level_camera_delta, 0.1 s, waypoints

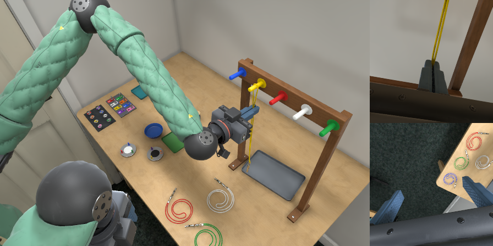R -172 517 162, 0 100 0, 17 0 99, 110. L 136 613 570, 76 14 64, -64 0 77, 2. Camera 1024, -8 75 66, 99 11 0

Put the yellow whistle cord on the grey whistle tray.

R500500501500500500500 L499492500499501500498
